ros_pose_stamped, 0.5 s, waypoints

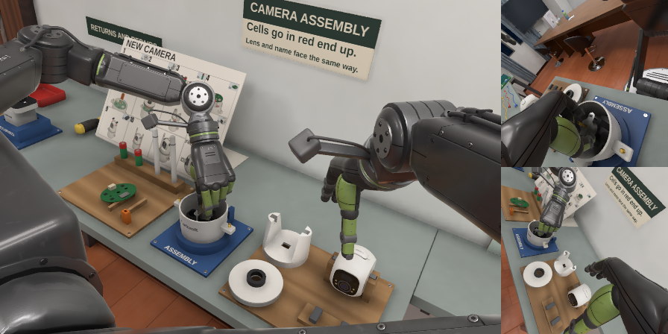R 438 -160 239, 0 -1 -100, 68 74 -1, 96, tips 15 -12 123, 21 106 124, 4 106 125, -13 107 122, -28 104 102. L 437 133 73, -2 -1 -100, 38 92 -2, 12, tips 15 -28 124, 15 -65 125, 6 -45 63, -10 -42 56, -22 -42 51. Base. Camera 26 -361 608, 61 56 -55, 71 -70 7
right_pose: {position: {x: 0.4382, y: -0.1600, z: 0.2390}, orientation: {x: -0.364, y: -0.932, z: 0.004, w: 0.000}}
right_gripper: {position: 0.0960}
right_thumb: {thumb_x: 0.0149, thumb_y: -0.0120, thumb_z: 0.1231}
right_index: {index_x: 0.0211, index_y: 0.1056, index_z: 0.1242}
right_middle: {middle_x: 0.0040, middle_y: 0.1063, middle_z: 0.1253}
right_ring: {ring_x: -0.0125, ring_y: 0.1067, ring_z: 0.1216}
right_little: {little_x: -0.0281, little_y: 0.1044, little_z: 0.1022}
left_pose: {position: {x: 0.4367, y: 0.1333, z: 0.0733}, orientation: {x: -0.194, y: -0.981, z: 0.007, w: 0.006}}
left_gripper: {position: 0.0121}
left_thumb: {thumb_x: 0.0149, thumb_y: -0.0278, thumb_z: 0.1240}
left_index: {index_x: 0.0154, index_y: -0.0653, index_z: 0.1253}
left_middle: {middle_x: 0.0064, middle_y: -0.0446, middle_z: 0.0630}
left_ring: {ring_x: -0.0103, ring_y: -0.0420, ring_z: 0.0559}
left_little: {little_x: -0.0219, little_y: -0.0417, little_z: 0.0506}
base: {forward: 0.0000, left: 0.0000, turn_left: 0.000}

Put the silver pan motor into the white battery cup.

right_pose: {position: {x: 0.4383, y: -0.1601, z: 0.2390}, orientation: {x: -0.364, y: -0.932, z: 0.004, w: 0.000}}
left_pose: {position: {x: 0.4362, y: 0.1340, z: 0.0714}, orientation: {x: -0.194, y: -0.981, z: 0.007, w: 0.006}}
left_gripper: {position: 0.0153}
left_thumb: {thumb_x: 0.0146, thumb_y: -0.0247, thumb_z: 0.1239}
left_index: {index_x: 0.0151, index_y: -0.0688, index_z: 0.1251}
left_middle: {middle_x: 0.0064, middle_y: -0.0447, middle_z: 0.0630}
left_ring: {ring_x: -0.0103, ring_y: -0.0412, ring_z: 0.0559}
left_little: {little_x: -0.0215, little_y: -0.0417, little_z: 0.0506}
base: {forward: 0.0001, left: 0.0001, turn_left: 0.000}
